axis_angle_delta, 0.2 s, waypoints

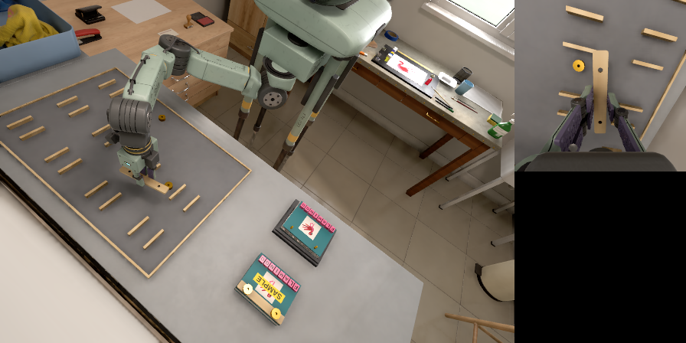R 763 -74 879, 0 0 -100, 97 22 0, 21. Base. Camera 990 278 1554, -58 -14 -80, -56 79 26

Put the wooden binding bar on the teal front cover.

position: -2.1 5.0 0.4; rotation: -0.26 0.18 -0.95 1.6; gripper: 0.0
base: 0.0 0.0 0.0
